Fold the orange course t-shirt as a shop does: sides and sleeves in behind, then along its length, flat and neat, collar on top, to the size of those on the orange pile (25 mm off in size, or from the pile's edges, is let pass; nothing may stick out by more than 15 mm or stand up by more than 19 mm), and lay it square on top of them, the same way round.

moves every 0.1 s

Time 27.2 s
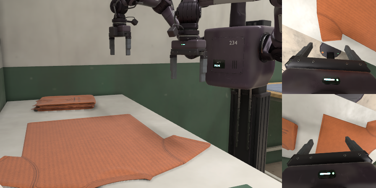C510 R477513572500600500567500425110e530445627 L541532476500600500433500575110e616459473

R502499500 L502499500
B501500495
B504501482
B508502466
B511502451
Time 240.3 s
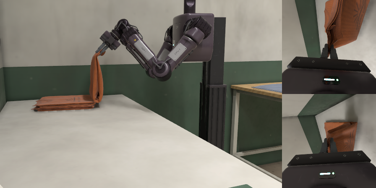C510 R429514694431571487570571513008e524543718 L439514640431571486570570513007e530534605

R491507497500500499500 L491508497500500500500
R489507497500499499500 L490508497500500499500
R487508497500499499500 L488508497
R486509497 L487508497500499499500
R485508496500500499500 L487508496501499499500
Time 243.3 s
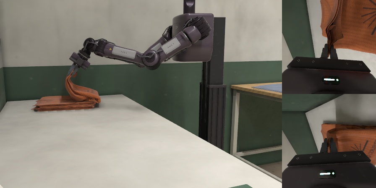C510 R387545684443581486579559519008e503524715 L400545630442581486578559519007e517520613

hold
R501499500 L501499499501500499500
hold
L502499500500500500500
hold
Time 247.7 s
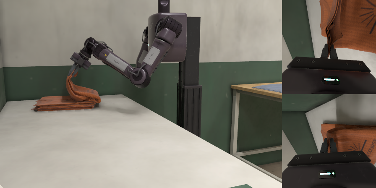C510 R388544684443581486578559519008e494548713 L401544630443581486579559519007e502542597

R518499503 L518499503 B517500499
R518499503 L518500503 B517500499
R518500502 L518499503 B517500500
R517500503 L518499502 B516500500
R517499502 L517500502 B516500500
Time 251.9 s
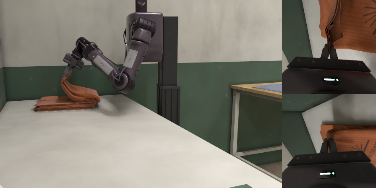C510 R380547682451586488584551520008e477553709 L393547628451586488584551521007e481548588

R489503497501500496500 L490503497501500496500
R489504497501500496500 L489504496501500496500
R490505497501500495500 L489505496501500495500
R490505497501500495500 L490505497501500495500
R489505497502500495500 L490505497501500495500
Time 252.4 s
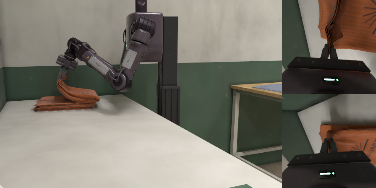C510 R374550680459591490588542521008e468551706 L387550627459591490588542522007e477548596

R490506497502500495500 L490506497501500495500
R490507498501500494500 L490507498501500494500
R491507498501500494500 L491508497501500494500
R491507498501500495500 L491507497501500495500
R491508498502500495500 L492508498501500495500
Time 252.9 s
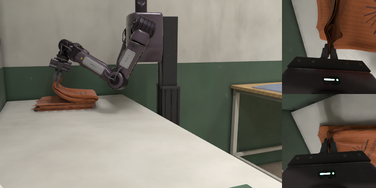C510 R367554679469595492592532522008e460548704 L381554625469595492592532522007e472546602

R492508498502500495500 L492508498501500495500
R493508498501500495500 L492507498502500495500
R493507498501500495500 L493507497502500495500
R494507498501500495500 L494508498501500495500
R494507498501500495500 L494508498501500496500
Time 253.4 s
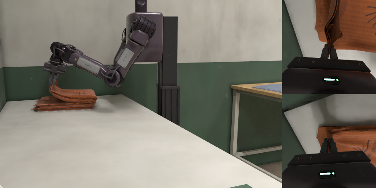C510 R363559678479598495595522523008e454544702 L376559624479598495595522523007e467543606

R495508498501500496500 L495508498501500496500
R496508498501500496500 L496507498501500496500
R496507499501500496500 L496507499501500496500
R496506499501500497500 L497506499501500497500
R497505499501500498500 L497505499500500497500
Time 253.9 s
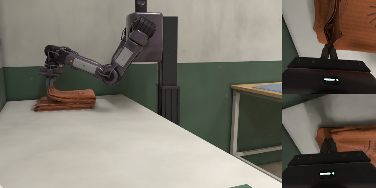C510 R360564677487599497596514524008e449541701 L373564623486599497596514523007e464541608

R498505499501500498500 L498505499500500497500
R499504500501500498500 L499504499501500498500
R500502500 L500502499
L501500499500500500500
R501499500 L501499500
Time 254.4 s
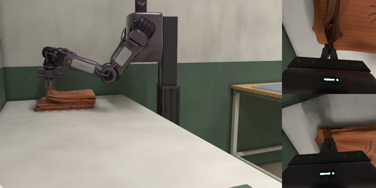C510 R359566677489599498597511524008e447540701 L372566623490599497597511524007e463540609

hold
hold
hold
hold
L501500499
hold
hold
L501499500
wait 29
R500500499500500499500 L500501499500500499500
R499502499500500498500 L499503499
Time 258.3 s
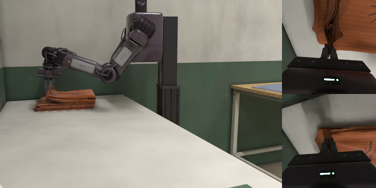C510 R358566677490599498597510524008e447540701 L371566623490599497597510524007e462539609

R498504499 L498504499501500498500
R498506499500500498500 L498505499501500498500
R497506500501500498500 L498506500500500498500
R497507499501500498500 L497507499500500498500
R497509499501500497500 L496508499501500497500
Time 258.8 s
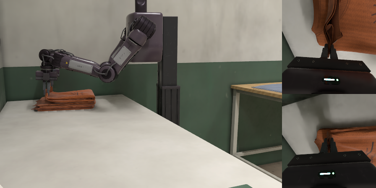C510 R356570676494600499597506524008e444538701 L369570623494600498597506524007e460537609

R497509499501500497500 L497510499501500497500
R496509499 L497509499
R497509499500500499500 L497509498500500499500
R498508499500500498500 L498508498501500498500
R498507499 L498508499
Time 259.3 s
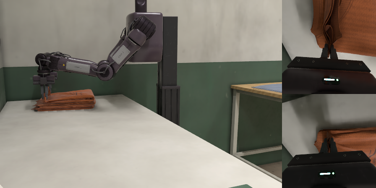C510 R354575676499600499597501524008e441535700 L367575622499600500597501524007e457535610

R498507499 L498506499500500499500
R499505500501500499514 L499505499500500499514
R500503500501500499504 L500504499500500499505
R500502500500500500508 L500502499500500500509
R500502500 L500502499
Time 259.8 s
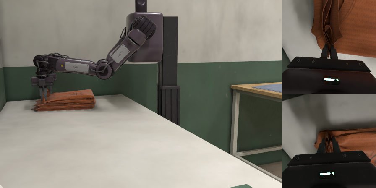C510 R353577676500600500597500524021e440533700 L366577622500600500597500524009e455534610

R500500500
hold
hold
L501499500
R501499500500500500505 L501499500500500500505
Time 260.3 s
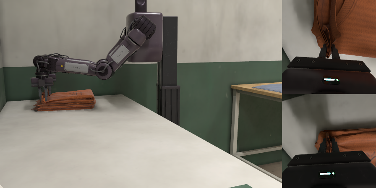C510 R353577676500600500597500524016e440533700 L366577622500600500597500524016e456534610

R500499499500500501500 L500499500
R499499499500500501504 L499499499500500501504
R499499499500500502500 L499499499499500502500
R499499499500500502506 L498499499499500502506
R498499499499500502500 L498499499500500502500
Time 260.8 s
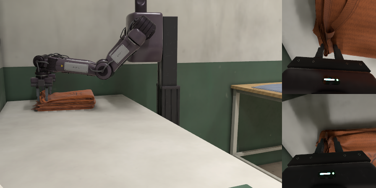C510 R351577675498600500597502524031e440533700 L364577621498600499597502524031e455533610

R497499499499500502506 L498499499500500502506
R497499499499500502500 L497499499499500503500
R497498499500500503506 L497498498499500503506
R497498499500500503500 L497498498499500503500
R497499499499501503506 L497499499500500502506
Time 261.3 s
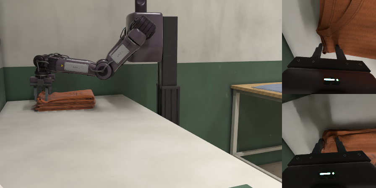C510 R349577674493600498597507524049e440533701 L362577621493600498597507524049e456534609

R497499499 L497499499500500502500
R498498499500500502505 L497498499499500503505
R497498499500500503500 L497498498499500503500
R497499499499500503505 L498499499500500502505
R498498499499500502500 L498498499500500502500
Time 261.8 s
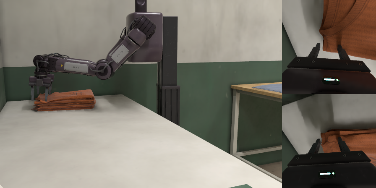C510 R347577674489599497597512523059e440534701 L360577620489599497597511524059e455534609

R499498499500500502503 L498498499499500502503
R498498499500500502500 L498499499499500502500
L499499499
R500499500499500501500 L500499499500500501500
hold
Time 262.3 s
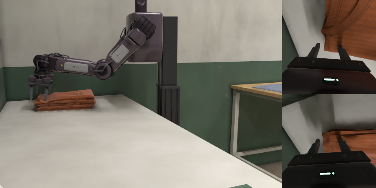C510 R346576674487599496596514523062e440534701 L359576620487599496596514523062e455534608

hold
L501499500
hold
R501499499
R500500499 L500500500
L500500500500500501500
R500500500500500501500 L500500499
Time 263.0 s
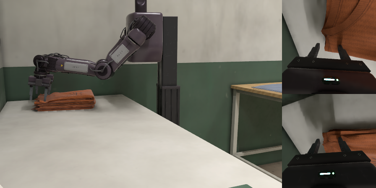C510 R345576674486599496596514523062e439533701 L358577620486599496596514523062e455534608

R499500500 L500501499
R499501499500500501500 L499501499500500501500
R499500499 L499500499
R499500499500500501500 L499500499
R498499499 L498500499500500501500
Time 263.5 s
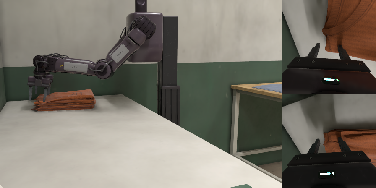C510 R344577673485599497596515523062e439533701 L357577620485599496596515524062e455533608

R498499499500500501500 L498500499
L499499499499500501500
R499500500499500501500 L499499499
R499499500 L499500499500500502500
R499499499500500501500 L499500499
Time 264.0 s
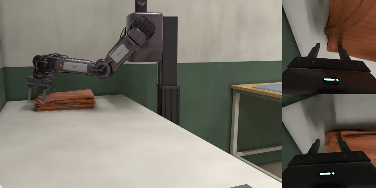C510 R343577673484599496596516523062e439533701 L356577619484599496596517523062e454533608

hold
R500500499500500501500 L499500499
R500500500
hold
hold
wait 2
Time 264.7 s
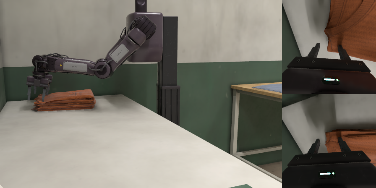C510 R343577673483599496596517523062e438532701 L356577619484599496596517523062e454532608

R501497500 L501497500
R501495500 L501495500
R501494499 L501495500
R501494499500500500497 L502494500500500500497
R503494500 L503494499
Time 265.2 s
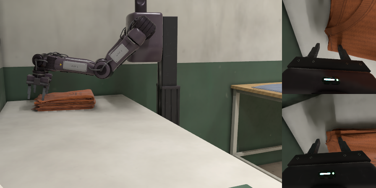C510 R342574673484599496596517523062e438532701 L356575619484599496596517523062e454532608

R504494501500500499496 L503494500500500499496
R505495501501500498500 L505495500500500498500
R505496501501500497496 L505495500501500497496
R505498501501500496500 L505498500501500497500
R505499501501500497496 L506499500501500497496
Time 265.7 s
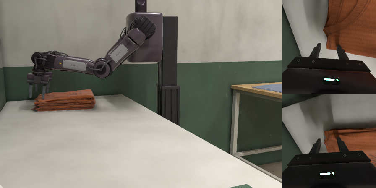C510 R344573673489599497596512523050e437531700 L357573619488599497596512524050e453532608

R505500501501500497500 L506500500501500497500
R506500501501500497496 L505500500501500497496
R505499501500500497500 L505500500500500497500
R505500501500500497496 L505500499500500497496
R505500501501500498500 L505500499501500497500
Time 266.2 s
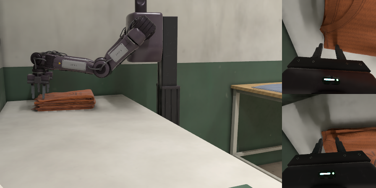C510 R347573674494600498597506524042e437530700 L360573619494600498597506524042e453531609

R504499500501500498496 L505500500501500498496
R504499501 L505499500500500498500
R503499501500500499496 L504499500500500499496
R503500500
hold
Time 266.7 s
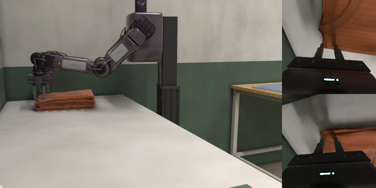C510 R348573674496600499597504524034e436530700 L361573619496600499597504524034e453531609

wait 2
R501500501 L501500499
R500500502 L501501499500500499500
R499501502500500499500 L502502499
R499501502 L502501500
R499501501 L501502499
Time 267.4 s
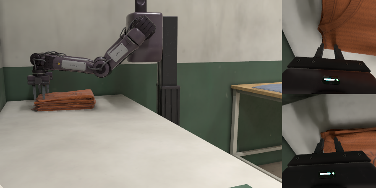C510 R347574675497600499597503524034e436529700 L361575619497600499597503524034e452531609

R500502501 L501502499
R501503501 L502503500
R501503501 L502503500
R501503500501500500500 L502503500500500499500
R501503500 L502503500
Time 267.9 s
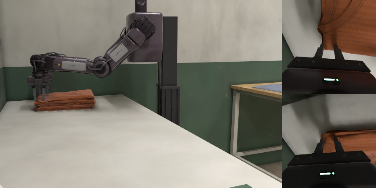C510 R346576675497600499597503524034e435529700 L361577619498600499597502524034e452531609

R502504500500500499500 L502503500
R502503500 L502502500
R502502499 L502501500
R502502500 L502501499501500500500
L501501499
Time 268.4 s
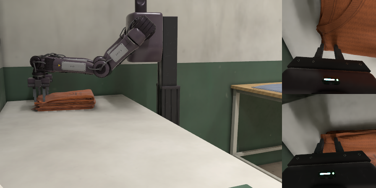C510 R346578675498600499597502524034e435528700 L361578619498600500597502524034e453531609

hold
hold
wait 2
R501500500500500500497 L502499500500500500497
hold
R502499500500500500497 L502500500500500500497
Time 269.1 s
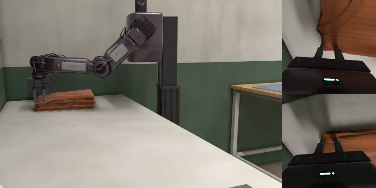C510 R346578675499600500597501524031e435528700 L361578619498600500597502524034e452531609

R502499500500500500497 L501500500500500500497
L501500500500500500497
L501499500500500501497
R501499500500500501500
hold
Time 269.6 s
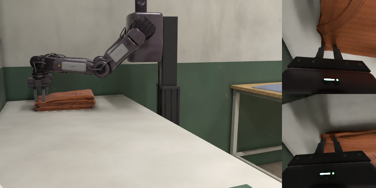C510 R346578675498600500597502524029e435528700 L361578619498600500597502524028e453531609

R501500500
R501500500500500500497 L501500499500500500497
hold
R502499499500500500497 L501499500500500500497
hold
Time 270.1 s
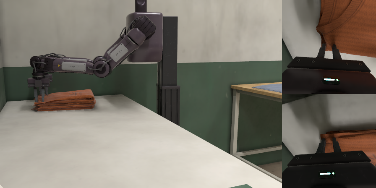C510 R346578675499600500597501524024e435528700 L361578619498600500597502524022e453531609

R501500500
R501500500500500501497 L502499500500500500497
R501499500500500501497 L502499500500500500497
R502499500500500500497
hold
hold
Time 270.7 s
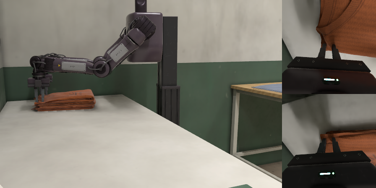C510 R346578675498600500597502524021e435529700 L361578619498600500597502524020e453531609

R501500500500500500496
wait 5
R502499500500500500505
hold
hold
hold
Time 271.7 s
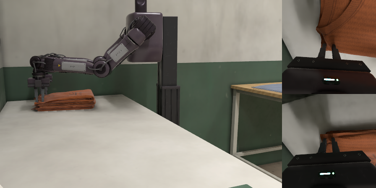C510 R347578675499600500597501524017e435528700 L361578619498600500597502524020e453531609

R501500500500500501505
R501500500500500501497
R502499500500500500500
R502499500
hold
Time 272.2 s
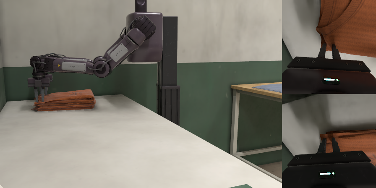C510 R347578675498600500597502524019e435529700 L361578619498600500597502524020e453531609

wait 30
R501500500500500500497 L501500500500500500497
R501499500500500500497
L502499500
hold
R502500500500500500497 L502499499500500500497
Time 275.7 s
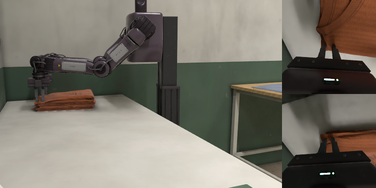C510 R346578675499600500597501524014e435528700 L361578619499600500597501524020e453531609

L501500499500500500497
L501500500500500501497
L501499500500500501497
hold
hold
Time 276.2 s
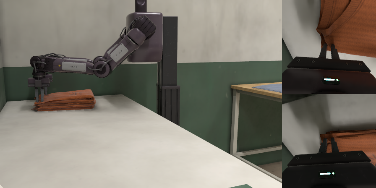C510 R347578675499600500597501524014e435528700 L361578619498600500597502524014e453531609

R501499500500500501497 L502500500500500500497
L502500500500500500497
L502499500500500500497
R502499500
hold
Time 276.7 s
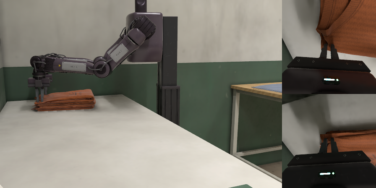C510 R347578675498600500597502524012e435529700 L361578619498600500597502524007e453531609

R502500500500500500497
hold
L501500499
R501499500500500500497 L501500499500500500497
hold
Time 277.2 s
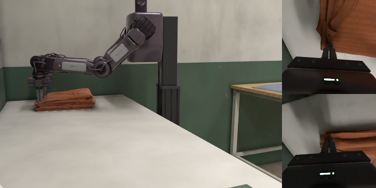C510 R347578675498600499597502524004e435529700 L362578619498600500597502524003e453531609

R501500500500500500503 L501500500500500500505
R501500500500500500497 L501500500500500500497
hold
R502499500
R502499500500500500506 L502499500500500500497
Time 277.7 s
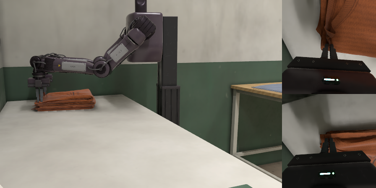C510 R347578675498600499597502524004e435529700 L361578619498600500597502524006e453531609

L502499500
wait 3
L502500500500500500506
hold
hold
L501499499
hold
hold
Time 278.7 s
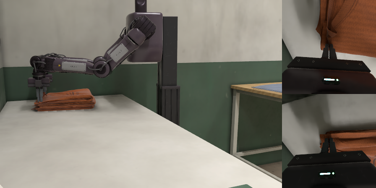C510 R347578675499600499597502524004e435529700 L362578619499600500597501524003e453531609

hold
R502498500 L501498500
R501497500 L501497500
R501495500500500501500 L501496500500500501500
R501494500 L501495499
R502494500 L501494499
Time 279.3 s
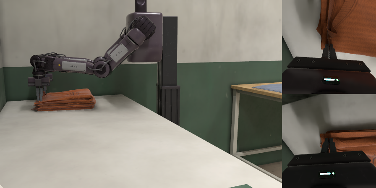C510 R347577675498600499597502524004e435529700 L361576619498600500597502524003e453531609

R501493500 L500494499
R501494501 L500494499499500501500
R501494501500500501500 L500495499
R501495501 L499496499
R500497502500500501500 L498497499500500501500
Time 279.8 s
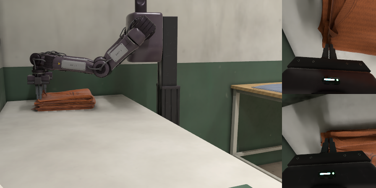C510 R347574676497600499597503524004e435529700 L361574619497600499597503524003e452530609

R499498502 L497498498
R498499503500500501500 L497499497500500501500
R498499502 L497499498500500501500
R500500502500500501500 L498500499500500501500
R501501501 L500501499
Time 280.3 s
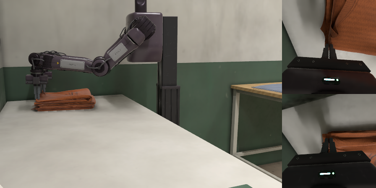C510 R345574677496600499597505524004e435529701 L358574618495600499597505524003e451529609

R501503500 L501502499
R501503500 L502503499
R501504500 L502504499
R502504500 L502504500
R502503500500500501515 L501503500500500500514
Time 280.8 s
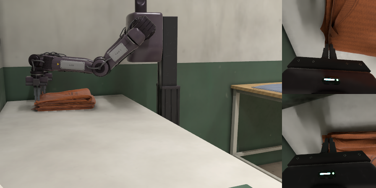C510 R345576677495600499597505524004e435529701 L358576618495600499597505524003e451529609

R501501500500500501505 L501501500500500501506
R500499500500500500508 L500499499500500501509
hold
R500499499500500500497 L500499499500500500511
R501499499500500500497
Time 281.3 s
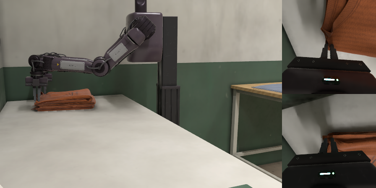C510 R345577677495600499597505524008e435529701 L358577618495600499597505524008e451529608

R501499499500500500506 L501499500
hold
hold
hold
hold
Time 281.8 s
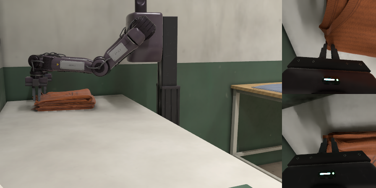C510 R344577677495600499597505524014e435529701 L358577618495600499597505524014e451529608

hold
R502499500500500500503 L501499500500500500503
R501498500500500501500 L500499500499500501500
R499498500499500502506 L499498499499500501506
R498499500 L499498498500500502500
R498499499500500502505 L498499499500500502505
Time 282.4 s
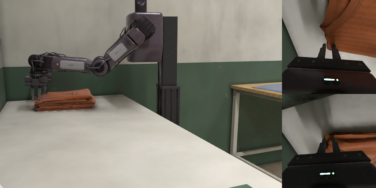C510 R343576677493600498597507524025e435529701 L357576617493600498597507524025e451529608

R497498498500500503500 L498499499499500502500
R497499499499500503505 L498498499499500503505
R497499499499500502500 L497499498500500503500
R497498499499500502505 L497499499500500503505
R496498499500500503500 L497498499499500503500
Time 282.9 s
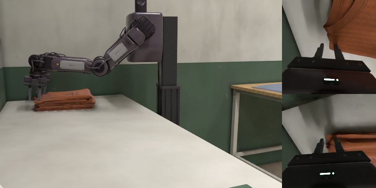C510 R341576676489599497596512524035e435529701 L354576617488599497596512524035e451529608

R497498499500500503504 L497498499499500503505
R497498499499500503500 L497498499500500503500
R496498499499500503505 L497498498500500503504
R497499499499500503500 L497498498499500502500
R497498499499500503503 L497499499499500502504
